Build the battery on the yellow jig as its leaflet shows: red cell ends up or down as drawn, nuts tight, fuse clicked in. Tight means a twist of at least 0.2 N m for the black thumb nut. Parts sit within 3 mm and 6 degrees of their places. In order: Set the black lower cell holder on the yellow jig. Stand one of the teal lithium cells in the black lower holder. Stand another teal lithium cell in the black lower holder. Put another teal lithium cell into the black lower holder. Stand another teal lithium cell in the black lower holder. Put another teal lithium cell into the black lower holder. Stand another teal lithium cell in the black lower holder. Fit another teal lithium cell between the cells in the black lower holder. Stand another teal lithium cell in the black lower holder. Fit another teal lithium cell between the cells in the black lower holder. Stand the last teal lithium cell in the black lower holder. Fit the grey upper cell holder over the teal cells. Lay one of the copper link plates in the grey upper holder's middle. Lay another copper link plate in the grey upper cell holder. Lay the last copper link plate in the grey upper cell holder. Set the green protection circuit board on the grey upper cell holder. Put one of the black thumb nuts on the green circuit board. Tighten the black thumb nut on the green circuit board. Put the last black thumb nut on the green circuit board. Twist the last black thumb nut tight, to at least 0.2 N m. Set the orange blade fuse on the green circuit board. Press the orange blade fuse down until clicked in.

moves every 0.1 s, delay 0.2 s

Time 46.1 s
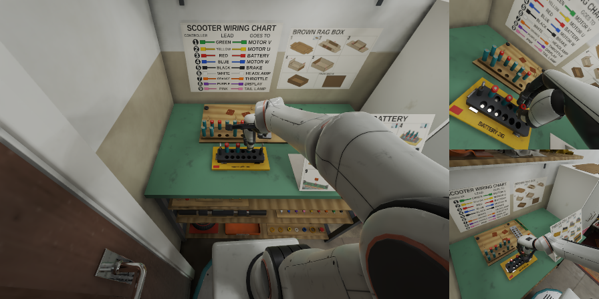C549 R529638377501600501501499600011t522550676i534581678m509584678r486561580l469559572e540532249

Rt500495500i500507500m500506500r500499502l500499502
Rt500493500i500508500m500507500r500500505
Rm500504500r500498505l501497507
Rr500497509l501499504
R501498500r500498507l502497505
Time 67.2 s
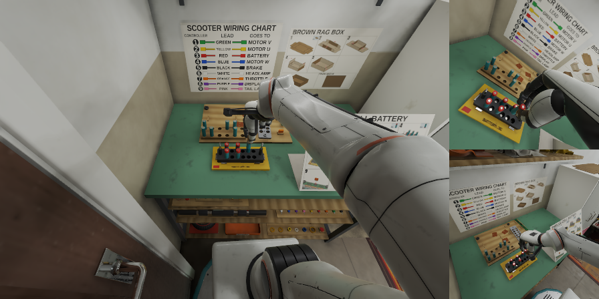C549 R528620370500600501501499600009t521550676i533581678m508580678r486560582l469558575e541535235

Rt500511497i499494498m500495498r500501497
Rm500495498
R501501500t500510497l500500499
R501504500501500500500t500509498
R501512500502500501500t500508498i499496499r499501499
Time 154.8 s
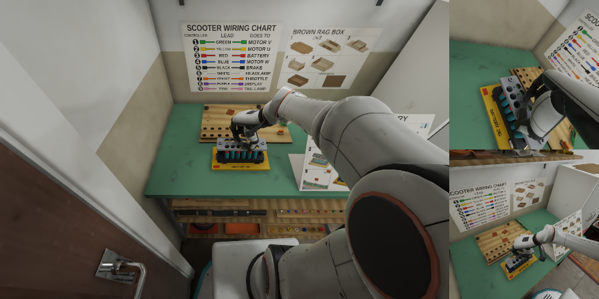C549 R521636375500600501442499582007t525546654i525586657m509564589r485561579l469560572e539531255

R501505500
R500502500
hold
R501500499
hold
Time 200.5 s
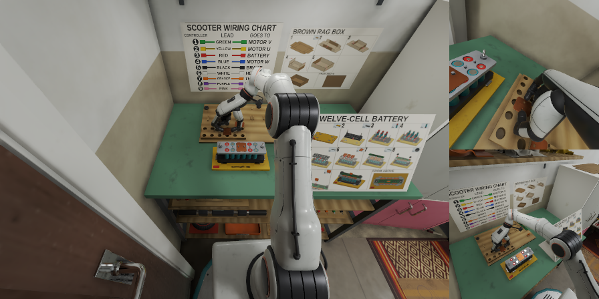C549 R506654414498599486400498499018t524539654i524594656m509562599r486557589l470557580e540563328

R501499499
Rt499502499i500497499
Rt500501500i500499500
Rt500499500i500501500
Rt500498500i500502500
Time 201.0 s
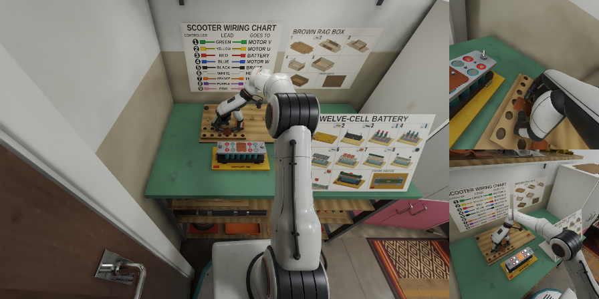C549 R506654413498599486400498499018t524539654i524594656m509562599r486558588l470557580e540563328

Rt500497500i500503500
Rt500497500i500503500
Rt499494500i499505500m500500501r500500501l500500501
Rt499494500m500500504r500500503l500500502
Rt499495501i499503500m500500505l500500502
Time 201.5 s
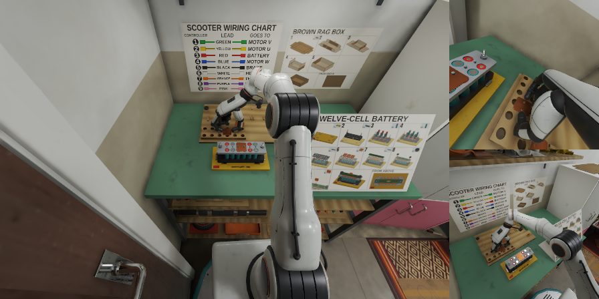C549 R506654413498599486400498499024t524535654i524598656m509562599r486558588l469557580e540563328

Rm500500505r500500503l501499503
hold
R501495499500502500500r500499502
R501489499500504500500r500499502l500500501
R501486499501509500500t500501500
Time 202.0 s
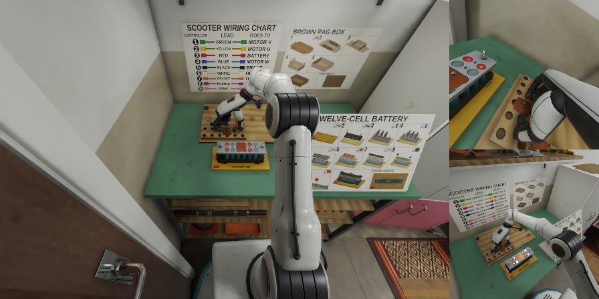C549 R506654413498599486400498501030t523530655i523601656m509562605r486558592l470556584e540563328

R501487499501515499500
R501491498502521498500l501500500
R501496498503524498500
R501498497503526498500
R501498498503527498500
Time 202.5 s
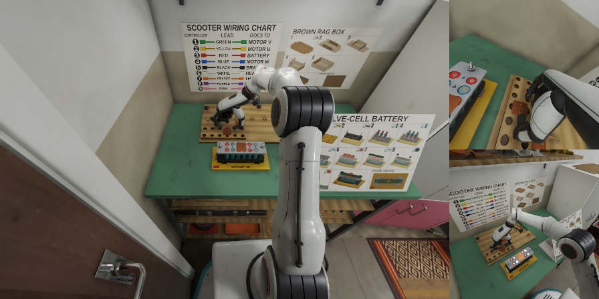C549 R507649413497599489405501530029t523531655i523601656m509562605r486557594l470556584e540552317

R501498498503526498500
R501498497503526498500
R501499497503526497500
R500498498503526497500
R500499498503525497500
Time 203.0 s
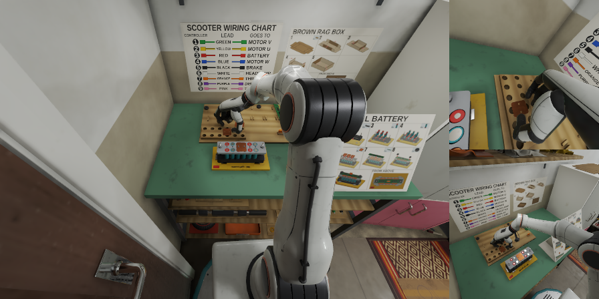C549 R507649413496600493431502573029t523531655i523601656m509562605r486557594l470556584e538542302

R501499498503524497500
R500499498503521497500
R500498498502518497500
R501498498502516498500
R500499499502515498500
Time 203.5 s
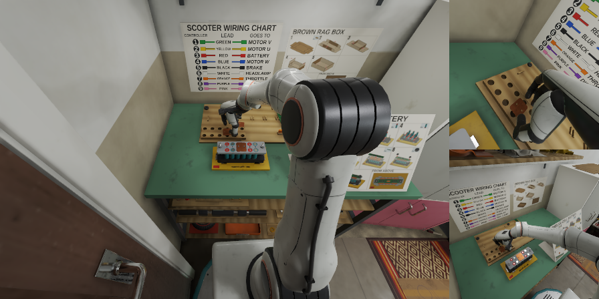C549 R508648413498600498468501595029t523531655i523601656m509562605r486557594l470556584e535537292

R500499499501515497500
R500499499501514497500
R501499499502513498500
R501500499502511498500
R500500499501507498500
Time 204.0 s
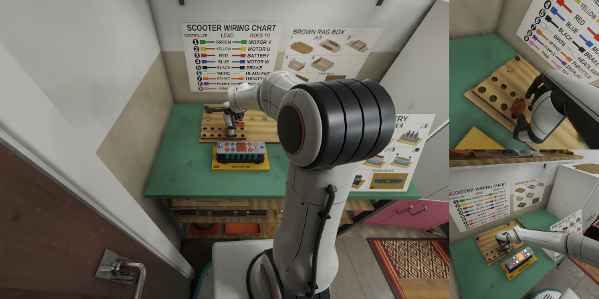C549 R508648413500600501495499600029t523531655i523601656m509562605r486557594l470556584e533536289

hold
hold
hold
R500501499500499500500t499499503i499502504
R499503499
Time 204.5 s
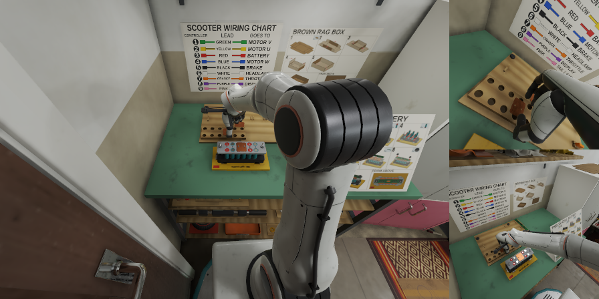C549 R508649413501600502501498600029t523531655i523601656m509562605r486557594l470556584e532536289

R499505500
R498506500500499501500
R498507499
R500506499
R501505499
